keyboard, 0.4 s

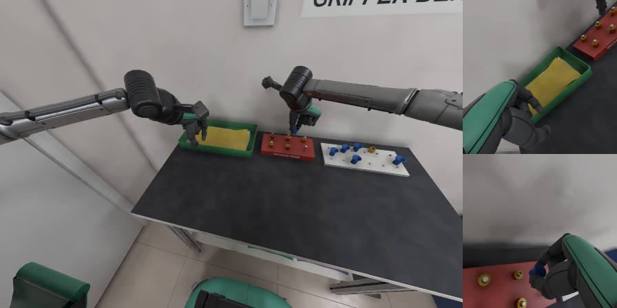R 216 360 448, 0 100 -1, 77 1 64, 2, tips 17 34 124, 16 58 125, 7 45 63, -10 43 56, -22 42 51. L -112 316 358, 0 100 0, -36 0 -93, 12, tips 15 -27 124, 15 -66 126, 6 -43 74, -10 -40 66, -21 -39 60. Base. Head 14 35. Camera 445, -4 73 68, 100 5 0

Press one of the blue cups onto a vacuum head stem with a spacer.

R> a38 w13 q1 x2 thumb -1 0 0
